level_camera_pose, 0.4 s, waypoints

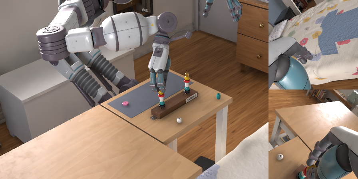R 43 933 1529, 1 100 0, -45 0 -89, 5, tips 23 46 153, 33 70 154, 9 72 154. L 329 789 1863, 0 100 0, -88 0 48, 119, tips 22 14 152, 30 -130 154, 6 -130 154. Camera 1058, -4 52 85, 100 7 0
R511733632501600500455500411005t500500500i500500500m500500500 L582697716500600500412500548119t500500500i500500500m500500500

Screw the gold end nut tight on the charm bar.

R511733632501600500455500411007t500499500i500501500m500501500
